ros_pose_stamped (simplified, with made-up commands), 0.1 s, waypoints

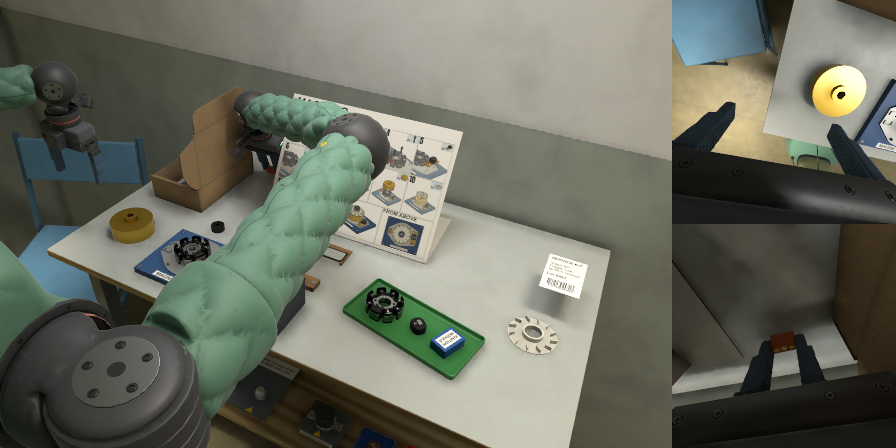R 978 165 43, 34 0 -94, 1 100 0, 27. L 603 436 150, 0 0 -100, 0 -100 0, 110. Base. Camera -133 -546 818, 73 34 -59, 43 -90 2
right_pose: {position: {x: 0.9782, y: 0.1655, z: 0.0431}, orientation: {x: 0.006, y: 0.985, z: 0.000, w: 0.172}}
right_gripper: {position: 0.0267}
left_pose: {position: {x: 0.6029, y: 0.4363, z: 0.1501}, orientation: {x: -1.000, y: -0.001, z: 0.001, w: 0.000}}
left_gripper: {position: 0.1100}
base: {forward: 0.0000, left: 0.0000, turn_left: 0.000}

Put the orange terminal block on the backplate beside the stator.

right_pose: {position: {x: 0.9536, y: 0.1630, z: 0.0729}, orientation: {x: 0.007, y: 0.985, z: 0.001, w: 0.173}}
right_gripper: {position: 0.0000}
left_pose: {position: {x: 0.6027, y: 0.4365, z: 0.1501}, orientation: {x: -1.000, y: -0.001, z: 0.001, w: 0.001}}
base: {forward: -0.0001, left: -0.0001, turn_left: 0.000}
